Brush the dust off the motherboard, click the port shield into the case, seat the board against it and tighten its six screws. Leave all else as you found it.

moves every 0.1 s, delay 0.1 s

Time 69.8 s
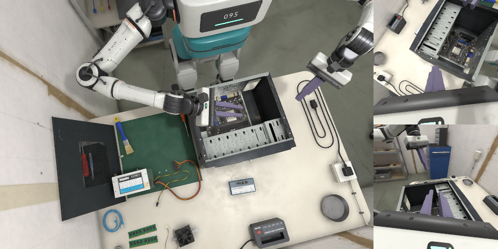C577 R550694311592538506502511401018e419675336 L608701327473591468424500565000e665660411

R501489497496489486500
R500489497496489486500
R500490497496489487500e513519497
R500493498497492491500
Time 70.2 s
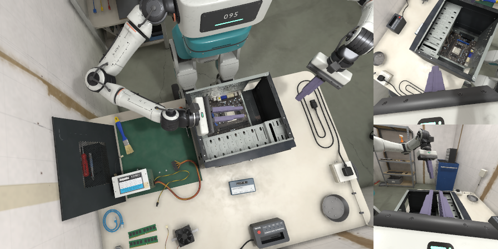C577 R550689310596519520520503402018e424685336 L608701327473591468424500565000e665660411

hold
R500499500499499499500
hold
hold
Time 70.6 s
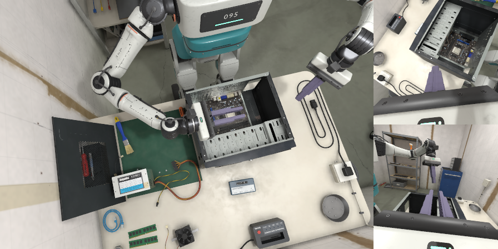C577 R550688309596514525526500403018e425686336 L608701327473591468424500565000e665660411

hold
B500500497
B500500490
B500500480
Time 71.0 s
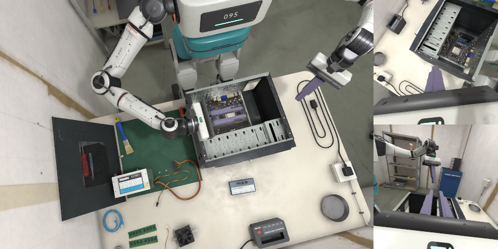C577 R549688309596514524524500403018e424686337 L607701326472591468424500566000e665660409

R499500500 B500500469
L499500500 B500500459
B500500450
L499500499 B500500443
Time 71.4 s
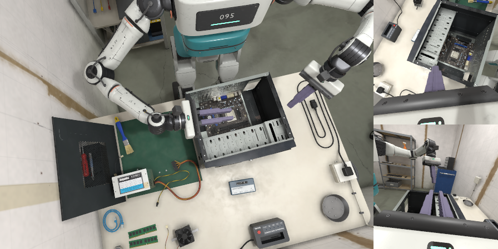C577 R536688307598514512512500401018e415686350 L596701317469591472433500574000e663660392

R499500500 B500500436
B500500430
L500500500500501500500 B500500426
B500500424
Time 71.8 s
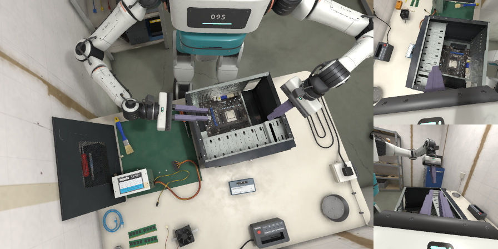C577 R512688308599514491491500400018e403686375 L573701305463591479450500587000e654660364

B500500422
B500500422
B500500424
B500500427
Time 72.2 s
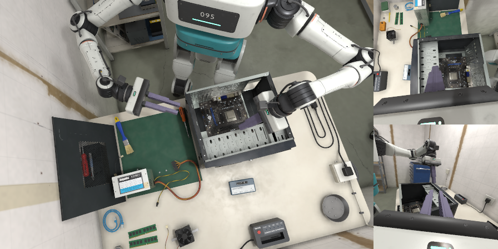C577 R486688314594514468468500405018e396686406 L545701297459591489473500596000e638660335

B500500432
B500500438
B500500445
B500500454
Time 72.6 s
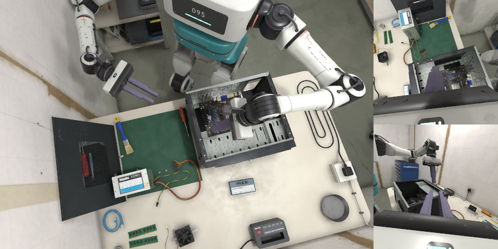C577 R467688324586514451450500413018e396686431 L521701296458591497492500600000e620660315

B500500463
B500500472
R501500499 L501500500 B500500483
L502500500500499500500 B500500493
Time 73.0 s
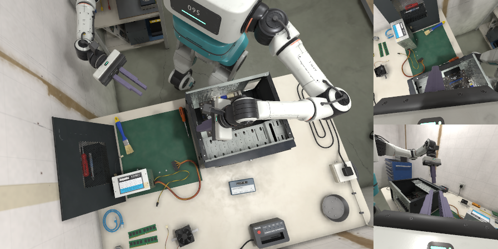C577 R459688330581514443443500418018e398686443 L510701297458591500501500600000e610660307

R501500499
hold
hold
hold
L522500490498496497515
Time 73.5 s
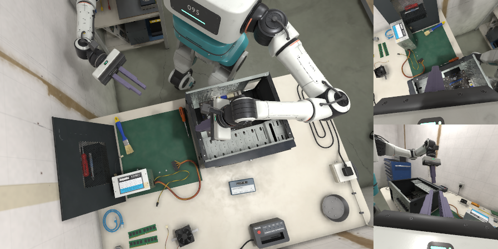C577 R459688330581514443443500418018e398686443 L510701297458591500500500600000e610660308

L544501480496492494500
L552501477496491493500
L552501477496492492500
L552501476496492492500
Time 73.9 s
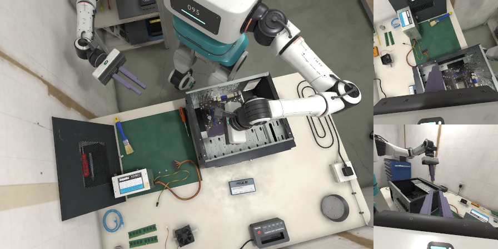C577 R459688330581514443443500418018e398686443 L528702289466594491489505599000e622657317

L552500476496491493500
L552500477496491493500
L551501477496491492500
L551501477496491492500
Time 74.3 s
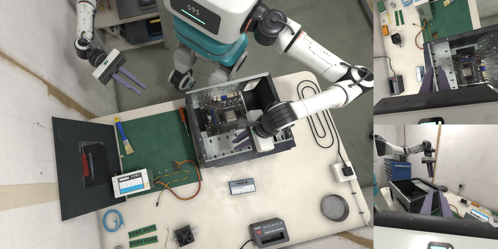C577 R459688330581514443443500418018e398686443 L551702279478596482478513597015e631654327

L552500477496491492500
L552500477496491492500
L552500477495491492500e509499514
L552500477495491492500
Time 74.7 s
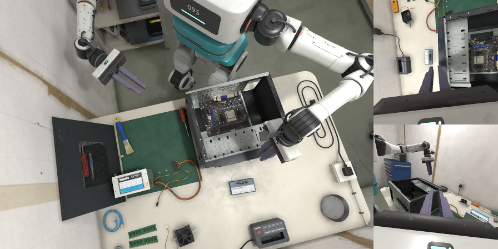C577 R459688330581514443443500418018e398686443 L574702269492596474467522592015e636653335

L552499478496491493500
L552499478496491493500
L551499478495491492500
L551499478495491492500
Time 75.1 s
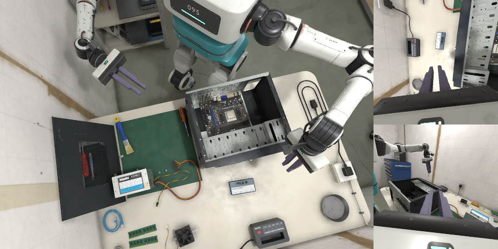C577 R459688330581514443443500418018e398686443 L597702259506595468457531585015e638651340

L552500478496491492500
L550504478496492493500
L547509480496493494500e501500502
L543517481497495496500e501501502
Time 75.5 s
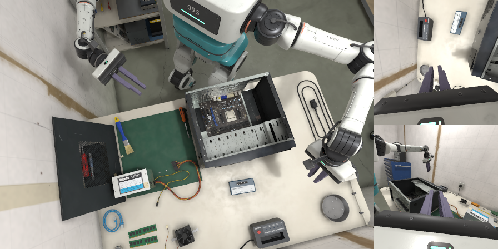C577 R459688330581514443443500418018e398686443 L620703250520591465451541577015e639650341

L539525483498497497500e500503499
L535533484e499502498
L532538485
L531541486
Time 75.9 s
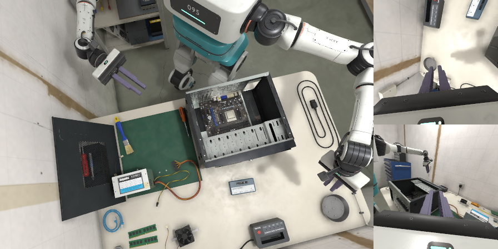C577 R459688330581514443443500418018e398686443 L637715243525590464449544574015e638651339

L531541486499500500500
L531541486
L531541485
L530542485
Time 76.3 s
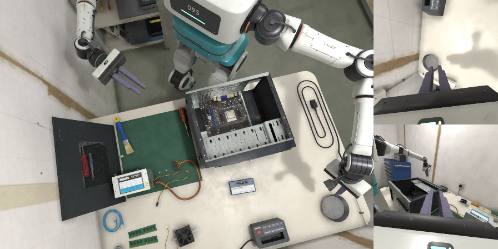C577 R459688330581514443443500418018e398686443 L654735236525590464449544574015e635654332

L529539486
L520525490
L508512495
L501504498
